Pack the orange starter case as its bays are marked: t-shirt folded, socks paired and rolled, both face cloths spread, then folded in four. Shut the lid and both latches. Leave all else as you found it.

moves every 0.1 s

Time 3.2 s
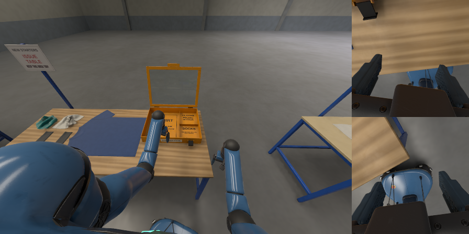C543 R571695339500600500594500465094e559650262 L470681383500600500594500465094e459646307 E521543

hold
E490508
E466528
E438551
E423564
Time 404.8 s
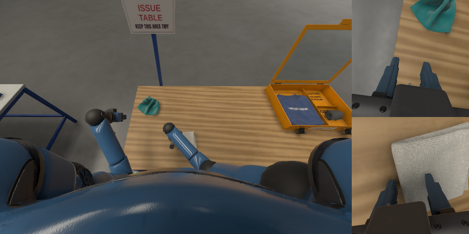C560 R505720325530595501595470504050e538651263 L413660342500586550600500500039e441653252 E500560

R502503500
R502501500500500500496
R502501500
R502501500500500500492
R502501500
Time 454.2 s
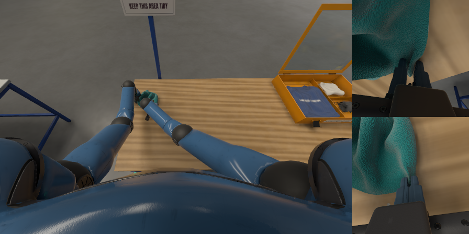C560 R455694383502588547600500496004e506622298 L417697401491597523426509433016e434627310 E500560

L501503501500500500496
L502503501
L502503501500500500494
L502503502500500500494
L501504501
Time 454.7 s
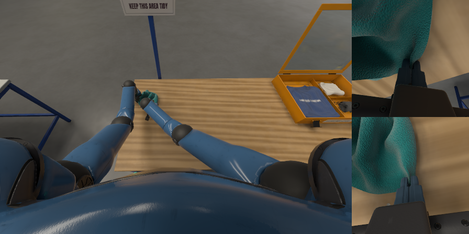C560 R455694383502588547600500496004e505622298 L417697402491597523426509433005e434627311 E500560

L502504501
L502504501
L501504501499500500490
hold
hold
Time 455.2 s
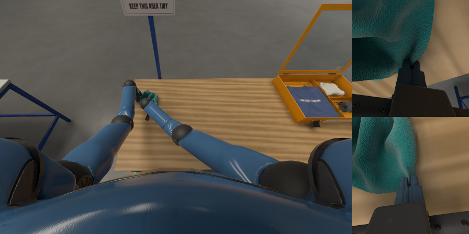C560 R455694383502588547600500496004e505622298 L418697403491597523426509433005e434626312 E500560

hold
R503491502 L501493498501497500500
R506482502 L503483496501494501500
R507478501499500500500 L504477495501493501500
R508477500 L505476494502492501500
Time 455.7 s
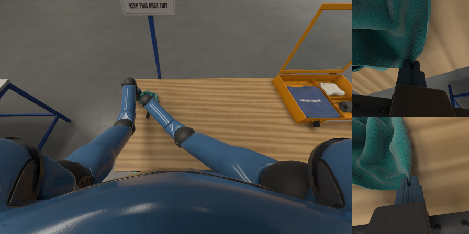C560 R457687383502589546600500496004e508625295 L419689400488596523432509427004e436629308 E500560

R508477501 L505477494502492501500
R508479500 L505477494501492500500
R509480500 L505478494501492499500
R510480500 L506479493501492498500
R511480499 L508480492502492497500
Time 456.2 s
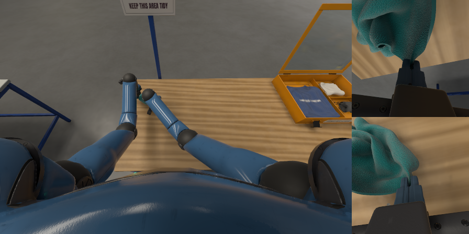C560 R462677383502588547600500496004e512629294 L422678397486596524443512419004e438633304 E500560

R511480498501499500500 L509479492503492496500
R512480497 L510479492504492496500
R513481497501500500500 L511480491505492495500
R513481498502500500500 L511481491506492495500
R514482498 L511481491506492494500
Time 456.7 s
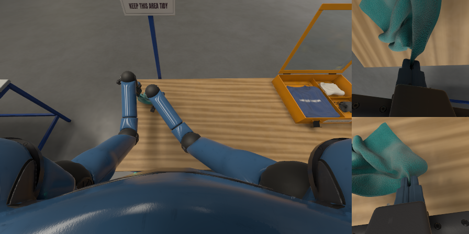C560 R469665382501587549600500497004e516633292 L428666392490594532458525413004e440637299 E500560

R514481497501500499500 L513480491507492494500
R514480497502500499500 L514480491507493495500
R515481497502500500500 L514480492507494495500
R516481498502499500500 L513480492507494495500
R516480499 L513480493507494495500
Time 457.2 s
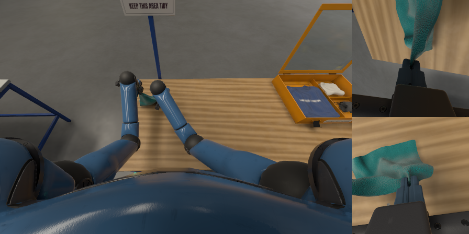C560 R478654380501586552600500498004e520635290 L436655388494590543473540413004e442641293 E500560

R516480499502500500500 L514480493506494495500
R516480500502500500500 L515479494506495496500
R516480501502499499500 L516479495506495496500
R517479501503499499500 L516479495505495496500
R518478501503499500500 L517479495505495497500
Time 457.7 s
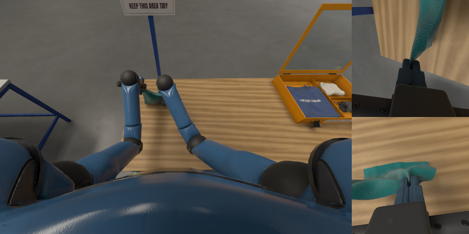C560 R486644380501584555600500499004e523636291 L443645385496586551483550415004e444642290 E500560

R519478501503500500500 L517478495506496497500
R519478501504500500500 L518478495506496496500
R520478501504499500500 L519478495506496496500
R520478501504499500500 L520478496506496496500
R521478501505499499500 L521478496505497496500
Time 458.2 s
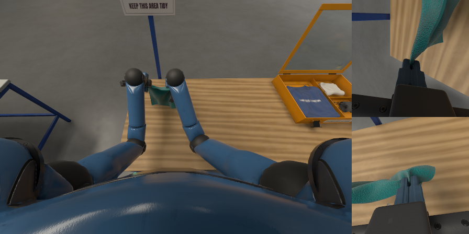C560 R498631381500579561600500500004e526637292 L455632382498579561495561421004e449642290 E500560

R522478502505499499500 L521478496505497496500
R522478502505499500500 L521478496506497496500
R520479502504499500500 L520479497505497497500
R512487501 L513487498503498498500
R504495501501500500500
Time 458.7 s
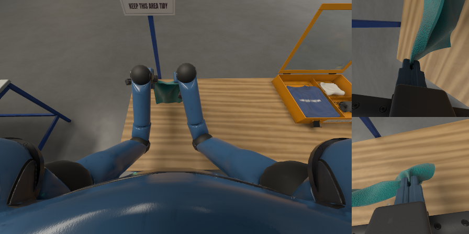C560 R507622382499575566600500502004e529637294 L464622381499575566501566425004e453640292 E500560

hold
hold
L499499500
L500499500
L501499500
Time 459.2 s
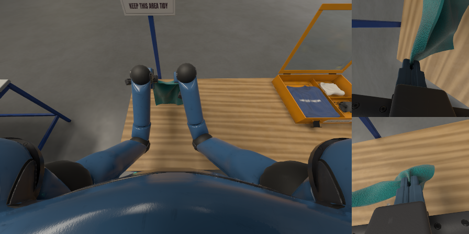C560 R507622382499575567600500501004e530637294 L464622381499575567501567425004e454640292 E500560

hold
L500499500
hold
hold
hold
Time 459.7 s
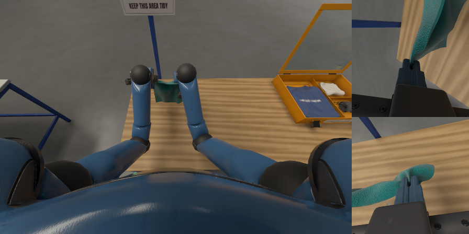C560 R507622382499575567600500502004e530637294 L464622381499575567501567425004e454640292 E500560

hold
hold
hold
hold
hold
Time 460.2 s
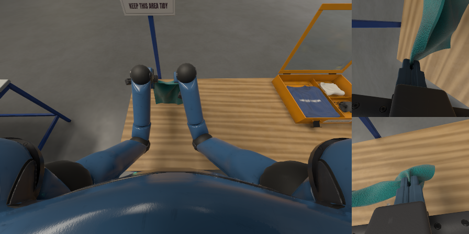C560 R507622382499575567600500502004e530637294 L464622381499575567501567425004e454640292 E500560

hold
hold
hold
hold
hold
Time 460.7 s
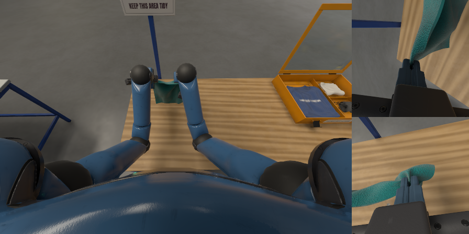C560 R507622382499575567600500502004e530637294 L464622381499575567501567425004e454640292 E500560

hold
hold
hold
hold
hold
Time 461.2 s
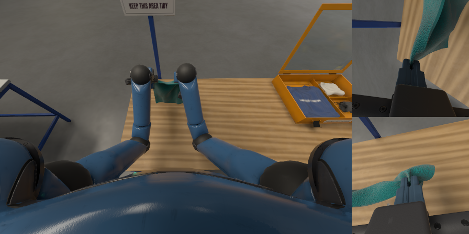C560 R507622382499575567600500502004e530637294 L464622381499575567501567425004e454640292 E500560

hold
hold
hold
hold
hold
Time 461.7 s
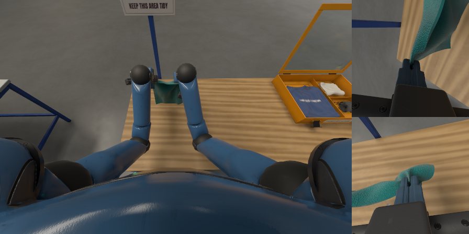C560 R507622382499575567600500502004e530637294 L464622381499575567501567425004e454640292 E500560

hold
hold
hold
hold
hold
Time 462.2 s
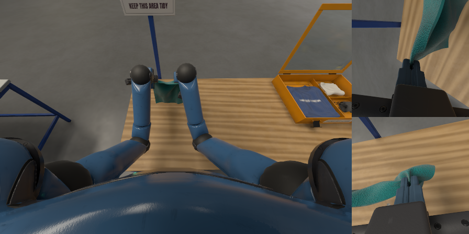C560 R507622382499575567600500501004e530637294 L464622381499575567501567425004e454640292 E500560

hold
hold
hold
hold
hold
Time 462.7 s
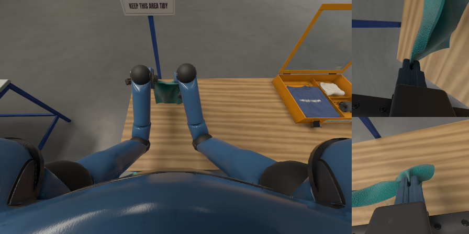C560 R507622382499575567600500502004e530637294 L464622381499575567501567425004e454640292 E500560

hold
hold
hold
hold
hold
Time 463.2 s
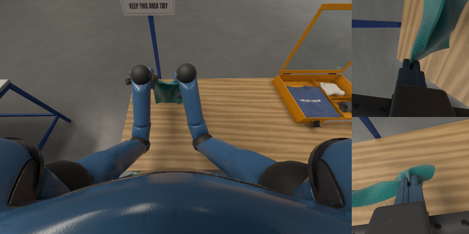C560 R507622382499575567600500502004e530637294 L464622381499575567501567425004e454640292 E500560

hold
R500501500 L500501500
R501506502 L500509503
R503511503499499500500 L500518506
R504514503 L500522507
R503514502499500500500 L500521505499500499500
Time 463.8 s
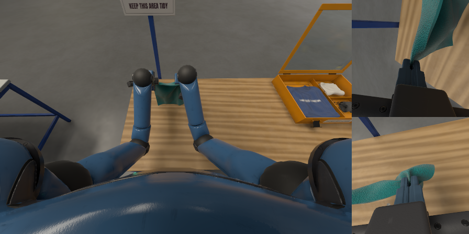C560 R508626383499575566600500502004e531638293 L464629383499575566501566425004e453642289 E500560

R502514501499500500500 L500520503
R501515500 L500520501499499500500
R501516497498499500500 L499520499498499500500
R500516495 L500519496
R500517493498500499500 L500519493499500500500
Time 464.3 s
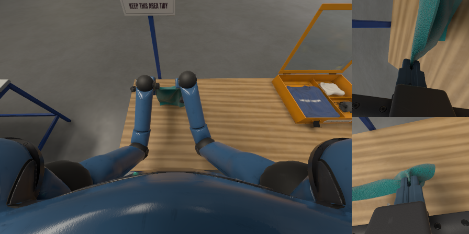C560 R508635383498577564600500503004e533641289 L464640383499577564502564423004e452645284 E500560

R500518489497500499500 L500518490498500500500
R500517485497500499500 L500517487498500500500
R500518483497500499500 L501518485498500500500
R501518481497500499500 L501518482498500500500
R501518479497500499500 L500518481498500500500
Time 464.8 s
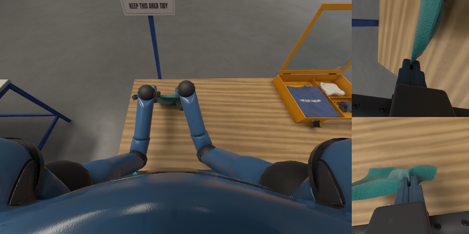C560 R509645375500580559600498502004e536645281 L464650376499579561501561421004e450649275 E500560

R501519477497500498500 L500517480498499499500
R500519477497500498500 L500517479497499499500
R500518477497500498500 L500517478497500500500
R501519476497500498500 L501518478497500500500
R501519476497500499500 L501518478497500500500
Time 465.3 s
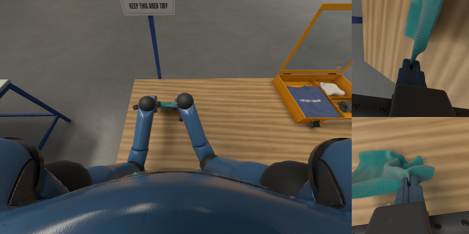C560 R509655362503584555600495502004e539649270 L464660364499582557502557418004e448652263 E500560

R501518477496500499500 L500516479497500500500
R500518478496500498500 L500516480497500500500
R500518479497500497500 L501517481497500500500
R501517481497500498500 L500517482496500500500
R500517482497500498500 L500517482496500500500
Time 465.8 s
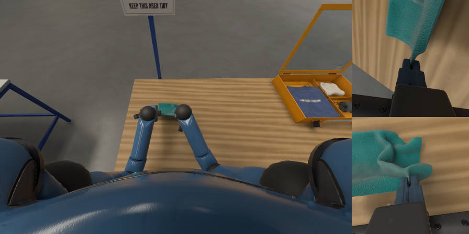C560 R509664351506586550600492502004e543652261 L464669354499585553501553415004e445653253 E500560

R500517482497500497500 L501516482496500499500
R501516481497500497500 L501516482496500499500
R501516481497500497500 L500516482495500500500
R500516482497500497500 L500516482495500500500
R500516482497500496500 L500516483495500500500
